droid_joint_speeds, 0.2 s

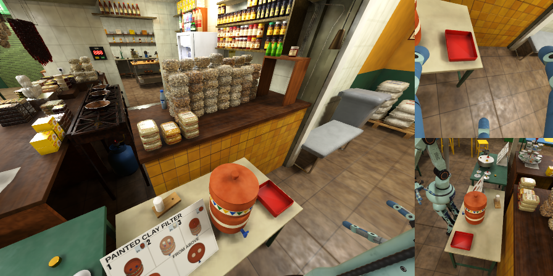R joints 119 9 139 69 68 -51, 28 -361 434, 74 -35 -57, -44 -90 -1, 142, tips 0 -82 147, 71 41 147, -71 41 147. Torso joints 300. Base. Camera 52 177 889, 76 -31 -58, -38 -92 0

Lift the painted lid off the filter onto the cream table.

[-0.16, -0.10, 0.08, 0.05, -0.07, -0.01, 0.13, 0.000, 0.060, 0.000, -0.050, -0.030, 0.000, 0.050, -0.030, 0.000, 0.000, 0.000, 0.000, 0.00]
